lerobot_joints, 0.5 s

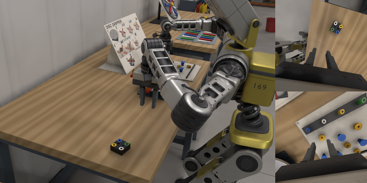R joints 101 66 -102 95 -85 87 -138, 449 -368 71, 0 1 -100, -24 -97 0, 37. L joints 103 82 -80 131 -73 106 -38, 294 312 164, 0 0 -100, 100 1 0, 33. Torso joints 337. Base. Camera 12 1158 662, 32 -83 -45, -92 -38 5
{"right_j1.pos": 101.0, "right_j2.pos": 66.2, "right_j3.pos": -102.4, "right_j4.pos": 95.0, "right_j5.pos": -85.5, "right_j6.pos": 87.3, "right_j7.pos": -138.1, "right_grip.pos": 34, "left_j1.pos": 103.2, "left_j2.pos": 82.1, "left_j3.pos": -79.9, "left_j4.pos": 130.9, "left_j5.pos": -73.0, "left_j6.pos": 106.2, "left_j7.pos": -38.1, "left_grip.pos": 30, "t1.pos": 336.5, "forward.pos": 0.0, "left.pos": 0.0, "turn_left.pos": 0.0}

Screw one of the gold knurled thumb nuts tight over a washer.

{"right_j1.pos": 99.9, "right_j2.pos": 66.4, "right_j3.pos": -102.7, "right_j4.pos": 94.2, "right_j5.pos": -86.2, "right_j6.pos": 86.1, "right_j7.pos": -139.0, "right_grip.pos": 34, "left_j1.pos": 103.2, "left_j2.pos": 82.1, "left_j3.pos": -79.9, "left_j4.pos": 131.0, "left_j5.pos": -73.0, "left_j6.pos": 106.2, "left_j7.pos": -38.1, "left_grip.pos": 30, "t1.pos": 336.5, "forward.pos": 0.0, "left.pos": 0.0, "turn_left.pos": 0.0}
